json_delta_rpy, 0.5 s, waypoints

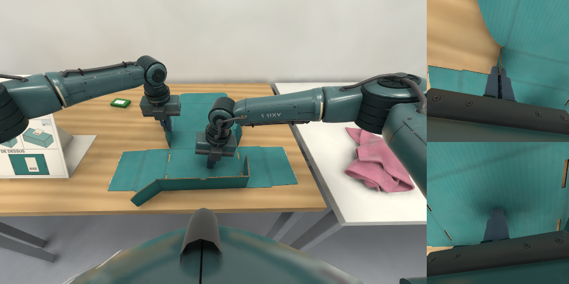R 450 -11 15, 1 16 -99, -2 -99 -16, 0. L 572 132 70, 8 -1 -100, -1 -100 0, 3. Base. Head -3 47. Camera 107 -4 480, 69 -3 -72, -5 -100 0

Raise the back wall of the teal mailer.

{"right": {"position": {"x": -0.2, "y": -0.9, "z": -14.0}, "rotation": {"roll": 0.1, "pitch": 0.0, "yaw": -0.1}}, "left": {"position": {"x": -50.4, "y": 0.5, "z": 8.0}, "rotation": {"roll": -0.2, "pitch": -10.8, "yaw": -0.2}, "grip": 0.04}, "base": {"forward": 0.0, "left": -0.3, "turn_left": 0.0}, "head": {"pan": -0.1, "tilt": -0.1}}
